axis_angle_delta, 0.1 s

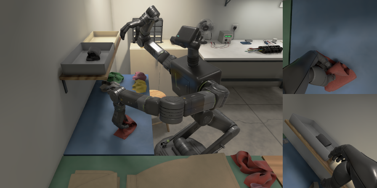R 347 -300 1221, 39 1 -92, 92 1 39, 62, tips 15 8 124, 21 85 125, 4 85 125, -12 86 121, -27 88 110. L 494 10 833, -59 -17 -79, -76 -22 61, 6, tips 15 -36 125, 21 -57 126, 3 -57 126, -13 -52 122, -28 -53 109. Base. Camera 702 760 1538, -32 -77 -55, -92 38 0

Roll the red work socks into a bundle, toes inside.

right position: 0.0 0.0 0.0; gripper: 6.2; index: 0.0 0.1 -0.1; middle: 0.0 0.0 0.0; ring: 0.0 0.0 0.0; little: 0.0 0.0 -0.1
left position: 0.1 0.0 0.1; rotation: 0.30 -0.95 0.00 7.1; thumb: 0.0 -0.1 -0.1; index: 0.0 0.1 -0.1; middle: 0.1 0.0 -0.1; ring: 0.1 -0.6 -0.1; little: 0.0 -0.6 0.0
base: 0.0 0.0 0.0
